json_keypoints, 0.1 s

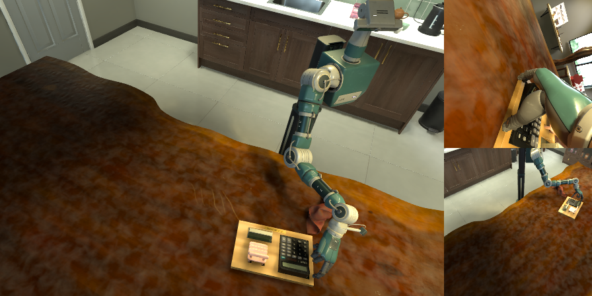R 609 -400 787, -17 -30 -94, 83 -55 3, 96, tips 15 -12 123, 24 106 124, 8 109 124, -10 40 66, -21 40 59. Base. Camera 856 -973 1840, -63 31 -71, 38 92 7
{"arm": {"points": [629.6, -363.7, 899.3, 561.2, -367.6, 784.9, 657.8, -431.9, 788.2], "thumb": [14.7, -11.8, 122.9], "index": [23.8, 105.7, 124.0], "middle": [7.5, 108.8, 124.5], "ring": [-9.9, 40.0, 66.3], "little": [-21.0, 39.6, 59.0]}, "base": [0.0, 0.0, 0.000]}

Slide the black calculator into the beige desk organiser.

{"arm": {"points": [591.4, -403.9, 894.0, 520.8, -406.9, 781.0, 617.0, -471.6, 782.0], "thumb": [9.3, -12.0, 122.2], "index": [23.9, 106.5, 124.3], "middle": [5.5, 104.7, 125.5], "ring": [-10.0, 40.0, 65.8], "little": [-21.5, 39.6, 58.5]}, "base": [0.0, 0.1, 0.000]}
